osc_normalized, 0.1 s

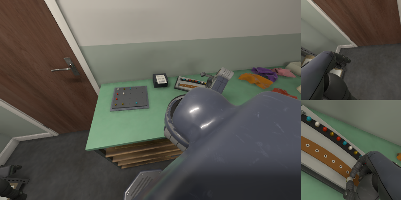R 129 -801 60, 0 1 -100, 33 -94 -1, 2, tips 18 34 106, 18 58 107, 7 45 62, -10 43 56, -22 42 51. L 441 219 150, 0 0 -100, -100 0 0, 96, tips 15 12 123, 21 -106 124, 4 -106 125, -13 -107 122, -28 -104 102. Base. Head -50 48. Camera 83 -61 598, 43 -51 -75, -76 -65 0

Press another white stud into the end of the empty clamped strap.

[-0.078, -0.089, -0.013, 0.000, 0.000, 0.000, 0.99, 0.000, 0.000, 0.000, 0.000, 0.000, 0.000, 0.000, 0.000, 0.000, 0.000, 0.000, 0.000, 0.000, 0.000, 0.000, 0.000, 0.000, 0.000, 0.000, 0.000, 0.000, -1.00, 0.000, 0.000, 0.000, 0.000, 0.000, 0.000, 0.000, 0.000, 0.000, 0.000, 0.000, 0.000, 0.000, 0.000, 0.000, 0.000, 0.000, 0.000, 0.000, 0.000]
